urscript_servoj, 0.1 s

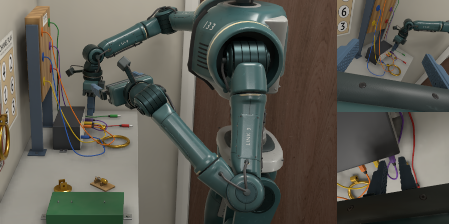R joints 74 63 -95 88 -98 67 -148, 471 -390 74, 5 0 -100, -9 -100 0, 21. L joints -2 30 -1 140 -96 54 -22, 364 84 329, 42 -90 -7, -89 -43 17, 110. Torso joints 507. Base. Camera 307 1507 763, -6 -94 -34, -100 5 4
servoj([1.2878, 1.1068, -1.6639, 1.5402, -1.7167, 1.1777, -2.5866]) # right
rq_move(207) # right
servoj([-0.0277, 0.5256, -0.0197, 2.4435, -1.6688, 0.9358, -0.3887]) # left
rq_move(0) # left
set_torso([0.507])
set_base([0.000, 0.000, 0.0000])

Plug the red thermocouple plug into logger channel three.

servoj([1.3047, 1.1541, -1.6388, 1.6013, -1.7117, 1.2258, -2.3201]) # right
rq_move(182) # right
servoj([-0.0281, 0.5260, -0.0193, 2.4445, -1.6692, 0.9358, -0.3881]) # left
set_base([0.000, 0.000, 0.0007])
